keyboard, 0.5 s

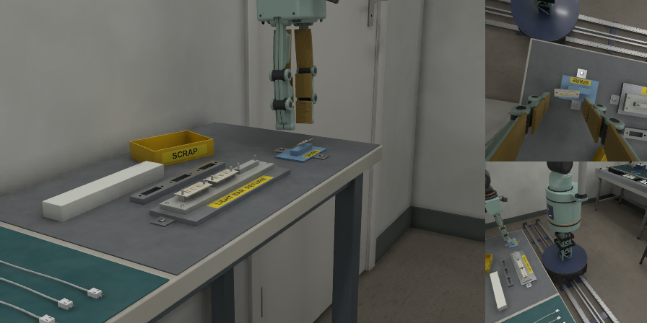R 90 242 1083, 3 100 -10, -51 -7 -86, 69. Camera 1107, 0 29 96, 100 2 0

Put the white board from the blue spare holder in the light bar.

> a2 s1 q2 j1
